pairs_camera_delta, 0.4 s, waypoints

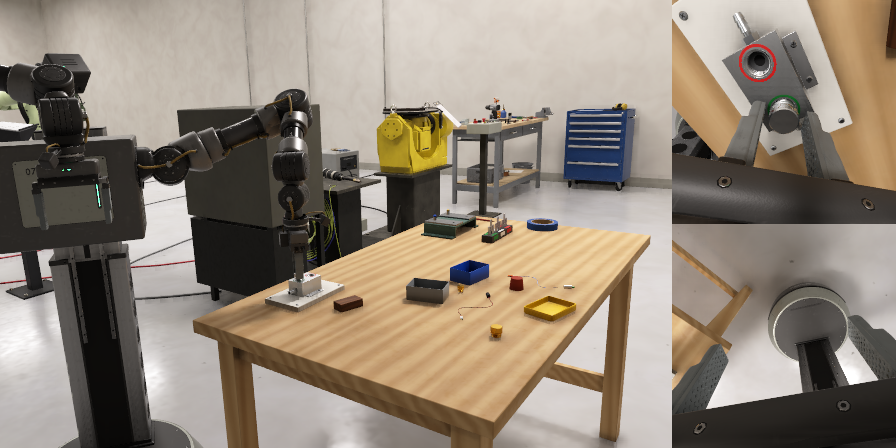R -529 -7 1145, 4 97 23, -96 11 -27, 110. L -102 129 1517, 4 97 23, 21 22 -95, 34. Base. Camera 553, -4 -97 -23

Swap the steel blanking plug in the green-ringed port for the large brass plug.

R: position x=+0 y=+0 z=+0 | L: position x=+0 y=+0 z=+0 rotation rx=+0.1 ry=+1.0 rz=+0.2 grip=-34 | base forward=+0 left=+0 turn_left=+0.0
